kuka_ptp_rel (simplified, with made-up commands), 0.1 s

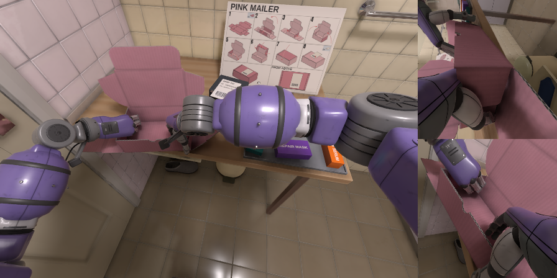R joints 102 11 -96 97 41 -59 59, 477 138 850, 1 1 -100, 77 64 2, 68, tips 15 4 124, 21 87 126, 4 88 125, -13 82 121. L joints 25 34 11 104 70 -56 -103, 531 324 839, 76 17 -63, -22 98 0, 0, tips 14 -36 124, 21 -49 124, 4 -51 125, -12 -53 121. Torso joints 412. Base. Head 7 53. Camera 166 7 1285, 60 7 -79, 12 -99 0

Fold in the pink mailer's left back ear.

R: PTP_REL {A1 2.91, A2 -0.29, A3 1.21, A4 -0.02, A5 5.25, A6 -1.35, A7 -2.25}
R: GRIP(71.6)
R: SET_index({index_x 0.0, index_y 1.7, index_z -0.1})
R: SET_middle({middle_x 0.0, middle_y 1.6, middle_z 0.0})
R: SET_ring({ring_x 0.0, ring_y 4.6, ring_z 0.0})
L: PTP_REL {A1 0.01, A2 -0.17, A3 -0.08, A4 -0.21, A5 -0.02, A6 0.22, A7 -0.22}
